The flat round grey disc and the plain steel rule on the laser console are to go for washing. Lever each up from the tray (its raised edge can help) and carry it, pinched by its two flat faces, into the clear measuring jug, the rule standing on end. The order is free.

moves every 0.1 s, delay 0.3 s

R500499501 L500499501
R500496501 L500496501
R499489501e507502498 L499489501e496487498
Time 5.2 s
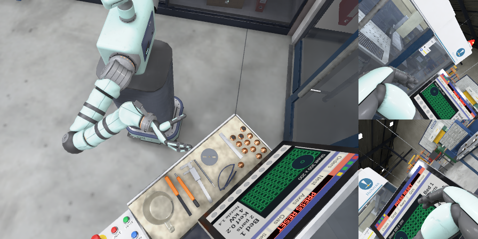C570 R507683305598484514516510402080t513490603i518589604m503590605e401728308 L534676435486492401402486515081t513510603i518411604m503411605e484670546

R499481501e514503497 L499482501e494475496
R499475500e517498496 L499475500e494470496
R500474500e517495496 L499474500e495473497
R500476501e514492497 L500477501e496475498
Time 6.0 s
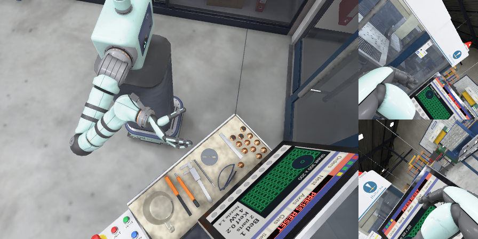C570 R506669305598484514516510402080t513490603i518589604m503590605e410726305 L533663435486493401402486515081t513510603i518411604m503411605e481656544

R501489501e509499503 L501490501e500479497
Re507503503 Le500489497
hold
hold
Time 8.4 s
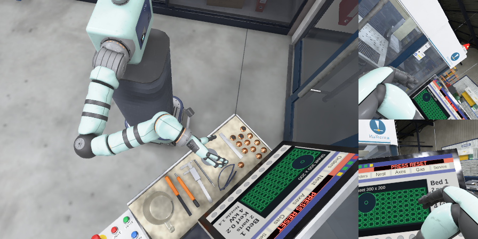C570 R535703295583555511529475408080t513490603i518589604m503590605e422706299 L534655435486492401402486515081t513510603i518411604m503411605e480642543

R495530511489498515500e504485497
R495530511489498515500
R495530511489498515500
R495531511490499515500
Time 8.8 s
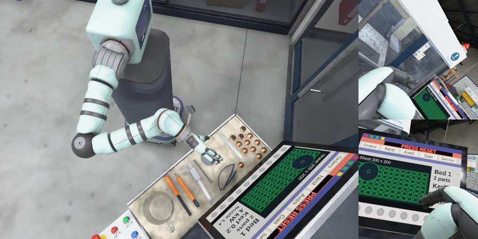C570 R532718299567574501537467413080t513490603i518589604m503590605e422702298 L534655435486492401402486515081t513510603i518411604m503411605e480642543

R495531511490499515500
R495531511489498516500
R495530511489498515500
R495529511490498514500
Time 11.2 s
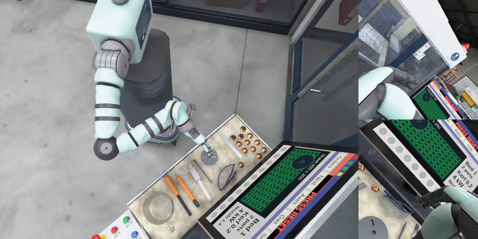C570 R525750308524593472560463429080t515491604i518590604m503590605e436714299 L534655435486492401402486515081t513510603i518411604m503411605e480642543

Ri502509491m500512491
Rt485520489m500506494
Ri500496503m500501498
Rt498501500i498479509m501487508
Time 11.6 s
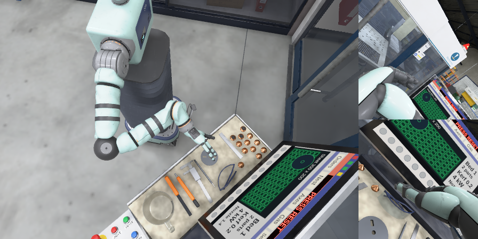C570 R525750308524593472560463429041t567564575i522615588m503621593e436714299 L534655435486492401402486515081t513510603i518411604m503411605e480642543

Rt501498502i498462506m501464512
Rt501497503i498460497m501455506
Rt502497502i499476493m500464497
Rm500481495
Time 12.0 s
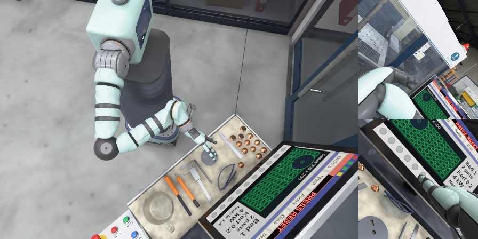C570 R525750308524593472560463429019t552584564i521609593m503622591e436714299 L534655435486492401402486515081t513510603i518411604m503411605e480642543

Ri500496497m500492497
Rm500496498
R500499500i500493496m500492496
R503504498499500499500i500494496m500493495e503500500
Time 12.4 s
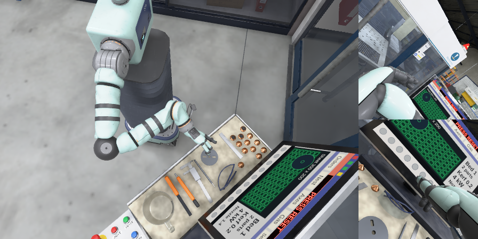C570 R525750308524593472560463429000t553581567i519570590m504575596e436714299 L534655435486492401402486515081t513510603i518411604m503411605e480642543

R508510495498500498500t499500500i500495496m500493495
R517519489497500497500t498501500i500495497m500494497
R524527484495500496500t497502500i500495497m500494497
R526533482494500496500t501500500i500498500m500498500
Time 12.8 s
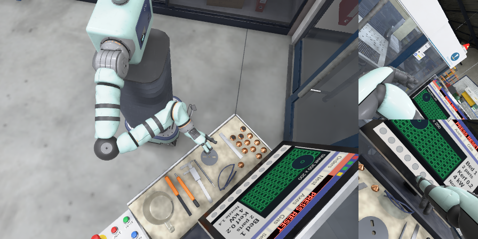C570 R526751308525592471560462430000t554581567i519564586m504566591e437714299 L534655436486492401402486515081t513510603i518411604m503411605e480642543

R525535482495500496500t502499500
R519532486496499496500e513516508
R512529491e510512507
R506521495e506510506
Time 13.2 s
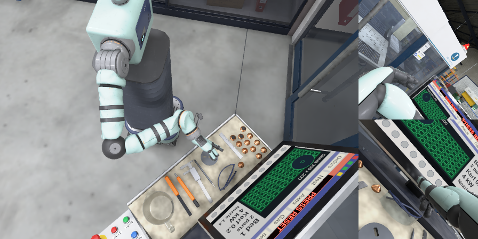C570 R536763301529589465558455432000t552582567i519558582m504560588e442722302 L534655436486492401402486515081t513510603i518411604m503411605e480642543

R501513498e503506504
R499505500
hold
hold
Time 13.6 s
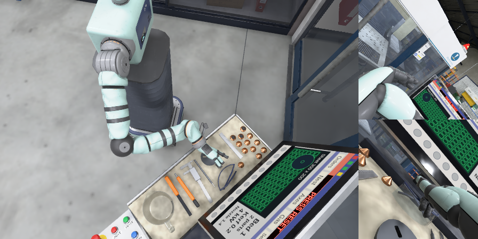C570 R542776296532587462557450434000t554580567i519559583m504561589e447729305 L534655435486492401402486515081t513510603i518411604m503411605e480642543

hold
R500509500
R500518500499501499500
R499515500
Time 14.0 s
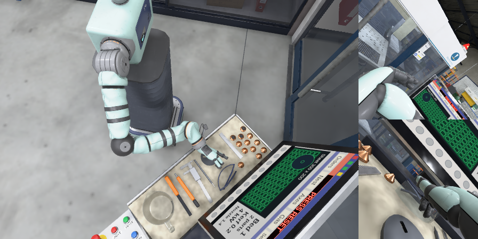C570 R542777296532587462557450434000t554580567i519559583m504561589e447729305 L534655435486492401402486515081t513510603i518411604m503411605e480642543

R498508501500500500500
R493504508
R487503514
R485503517m500497501e491504501
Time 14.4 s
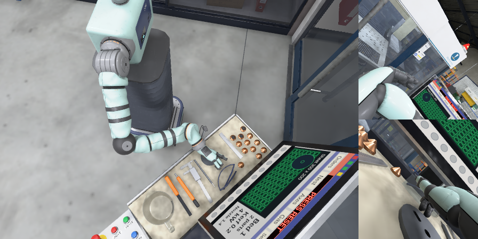C570 R542783296533586461556449434000t554580567i519559583m504561588e447733307 L534655436486492401402486515081t513510603i518411604m503411605e480642543

R485503517i499499500m500496500e491504501
R487503515m500495500e492505502
R489502512m500494500e493504503
R493500508i500496499e495501501
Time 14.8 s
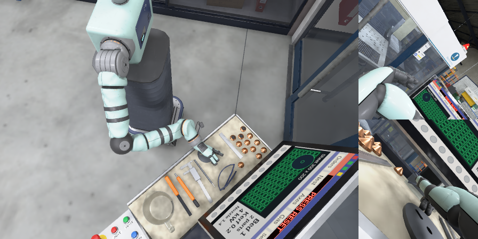C570 R538783302533586461556449435000t554580567i519559584m504564588e444734308 L534655436486492401402486515081t513510603i518411604m503411605e480642543

R495497506i500496498m500495499
R495494505m500496498
R495490505t498501500
R495487506t497501500i500496498m500495498
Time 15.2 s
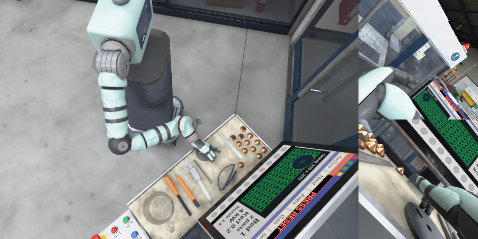C570 R535783304532586461556450434000t554580567i519564586m504565589e442734308 L535655435486493401402486515081t513510603i518411604m503411605e480642543

R496485506t497502500i500496497
R497484505t497502499i500496497m500494497 L499499502
R496485506t497501499i500497498m500494497
R495484507t499500500i500498499
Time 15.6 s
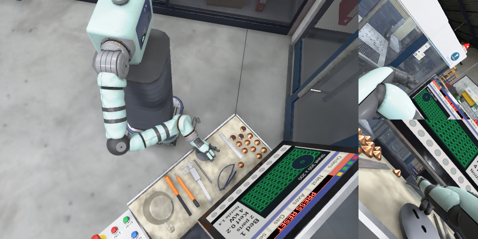C570 R534780305532587462556450434000t552581567i519560584m504567591e441734308 L534655435486493401402486515081t513510603i518411604m503411605e480642543

R493483509t498500500m500495498e497496498
R492484511t497501499e497497498
R492487511m500496498e497499499
R494492508t499500500
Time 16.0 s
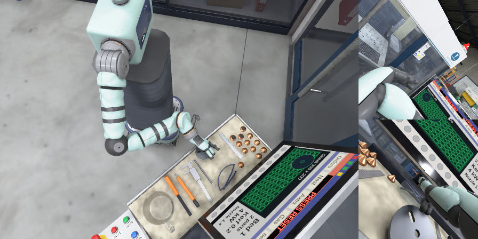C570 R533774307532587462556450434000t550583566i519556581m504567590e440732307 L535655435486493401402486515081t513510603i518411604m503411605e480642542

Rt501499500
Rt502499501
Rt503499501m500495499
Rt506495502
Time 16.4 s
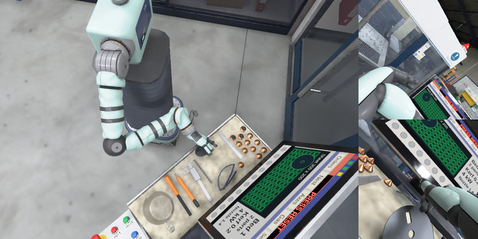C570 R531769309533586462556450434000t547583566i519556581m504569590e439731306 L534655435486493401402486515081t513510603i518411604m503411605e480642542

Rt505492504
Rt505492503
Rt516485505
Rt522478506
Rt520476505
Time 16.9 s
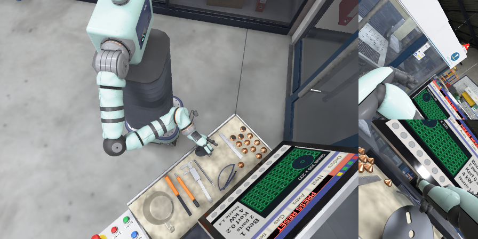C570 R531769309533586462556450434000t552579568i519556581m504569590e439731306 L534655435486493401402486515081t513510603i518411604m503411605e480642543

Rt514474504
Rt507480504
Rt506484501
Rt504484502
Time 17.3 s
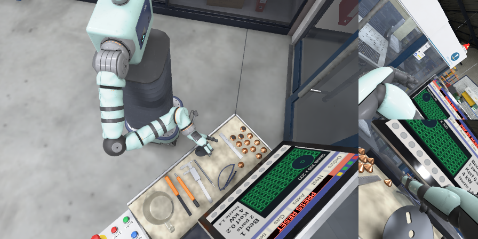C570 R531769309533586462556450434000t573558575i519556581m504569590e439731306 L534655435486493401402486515081t513510603i518411604m503411605e480642542

Rt501481504
Rt499480504
Rt496482505
R498498503t494482505
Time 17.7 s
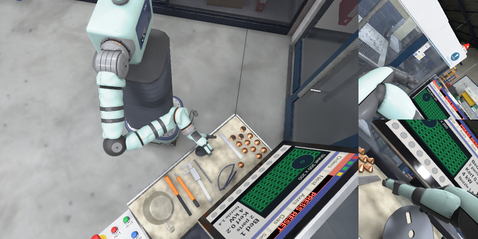C570 R531769309533586462556450434014t581535578i519556581m504569590e439731306 L534655435486493401402486515081t513510603i518411604m503411605e480642542

R495495506499500499500t493480504
R492491510t492480502
R490491512498500498500t491485503
R489493513497500497500t489490505
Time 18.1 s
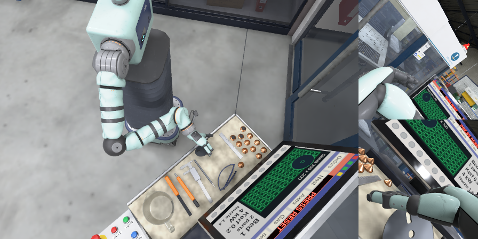C570 R531769310533586462556450434037t578512584i519556581m504569590e438731306 L534655435486493401402486515081t513510603i518411604m503411605e480642542

R489495514496500496500t488495506
R489497513495500496500t488497506
R490500511495500496500t487498506
R492501510496500497500t486498506
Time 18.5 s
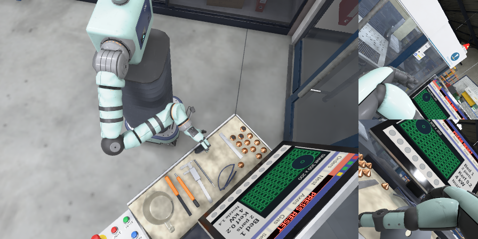C570 R527766313535584459554445436057t567492589i519556581m504568590e436733307 L534655435486492401402486515081t513510603i518411604m503411605e480642543

R494502508497500498500t486499505
R495502505498500498500t486499504
R497502503t486500504e500501501
Rt485500503e502499500
